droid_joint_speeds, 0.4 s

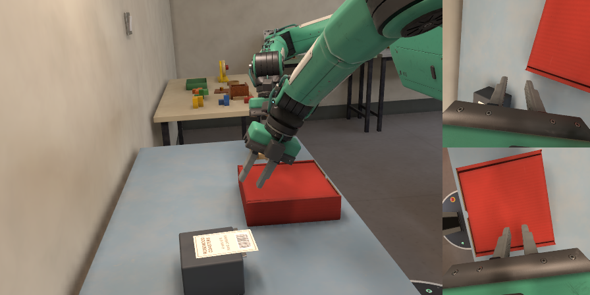R joints 72 38 -87 115 77 -70 -13, 490 -58 147, 2 32 -95, 100 0 2, 21. L joints 100 36 -126 118 48 -53 14, 567 138 132, 47 -11 -88, -88 -7 -46, 33. Torso joints 683. Base. Camera 645 960 492, -2 -95 -32, -100 4 -6

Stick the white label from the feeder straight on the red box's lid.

[-0.02, 0.03, 0.03, -0.11, 0.12, 0.05, -0.17, 0.92, -0.47, 0.48, 0.06, 0.31, -1.30, -0.56, 0.29, 0.64, -0.003, 0.000, 0.000, 0.000]
